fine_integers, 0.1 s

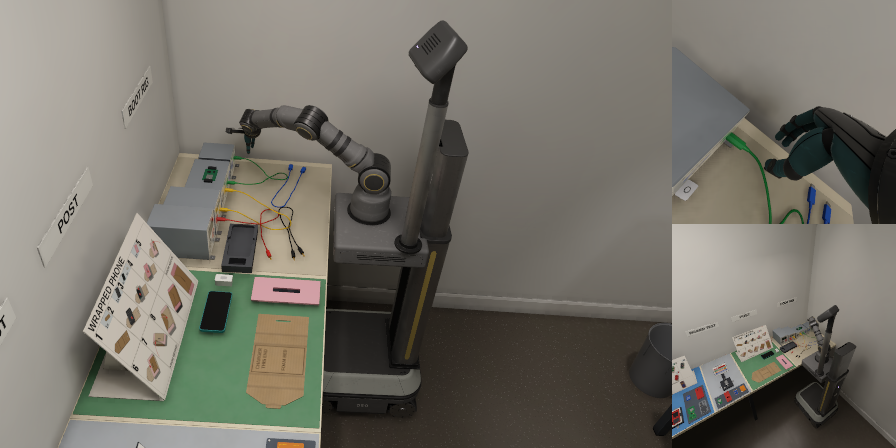R 507 -343 99, 8 -1 -100, -7 -100 0, 29, tips 13 19 104, 20 60 105, 6 60 105. Base. Camera 264 1514 1314, -5 -76 -65, -100 0 8
50708,-34260,9877,31311,-1033,1208,2868,1278,1884,10434,2011,5991,10543,565,6032,10503,0,0,0

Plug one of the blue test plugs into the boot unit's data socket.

46386,-34158,9642,31091,-3344,1194,3273,1279,1636,10434,2012,6161,10471,564,6193,10501,2,3,0
